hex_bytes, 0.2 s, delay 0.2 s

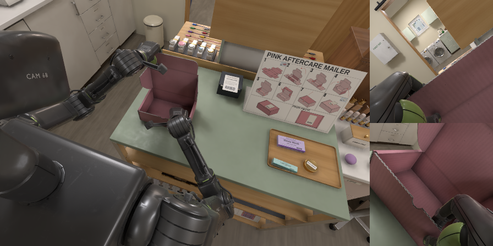R -10 681 443, 0 99 12, -4 -12 99, 0, tips 13 40 124, 20 54 125, 7 50 125, -12 45 121, -28 49 109. L -86 484 618, 14 88 45, -25 47 -85, 6, tips 15 -37 123, 21 -57 125, 4 -58 125, -13 -56 122, -28 -57 109. Base. Camera 1580, 5 83 55, 100 -5 0

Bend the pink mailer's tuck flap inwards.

800800800800800800FFF8008008008008008008008008008008008008008008007F47ED827ABC7FA802FFF80980C809800800800800800800800800800800800800800800800
